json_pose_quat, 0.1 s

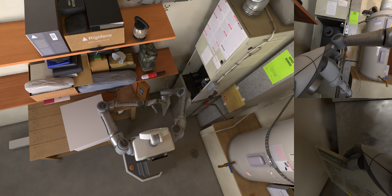R 666 -425 533, 55 6 -83, 7 -100 -2, 1, tips 21 63 130, 23 83 135, 6 76 136, -12 78 131. L 373 -209 875, -62 -60 -50, -37 79 -49, 104, tips 9 10 133, 25 -112 135, 6 -113 135, -11 -113 131. Camera -68 211 2460, 34 -18 -92, -27 -96 9
{"right": {"position": [0.666, -0.425, 0.533], "rotation": [0.021, -0.957, -0.029, -0.288], "gripper": 0.001, "thumb": [0.021, 0.063, 0.130], "index": [0.023, 0.083, 0.135], "middle": [0.006, 0.076, 0.136], "ring": [-0.012, 0.078, 0.131]}, "left": {"position": [0.373, -0.209, 0.875], "rotation": [0.387, 0.070, -0.864, 0.315], "gripper": 0.104, "thumb": [0.009, 0.010, 0.133], "index": [0.025, -0.112, 0.135], "middle": [0.006, -0.113, 0.135], "ring": [-0.011, -0.113, 0.131]}}

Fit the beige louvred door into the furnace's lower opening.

{"right": {"position": [0.665, -0.425, 0.538], "rotation": [0.014, -0.957, -0.031, -0.288], "gripper": 0.000, "thumb": [0.024, 0.101, 0.102], "index": [0.024, 0.066, 0.132], "middle": [0.006, 0.057, 0.128], "ring": [-0.012, 0.071, 0.130]}, "left": {"position": [0.372, -0.209, 0.875], "rotation": [0.386, 0.070, -0.864, 0.315], "thumb": [0.009, 0.009, 0.134]}}
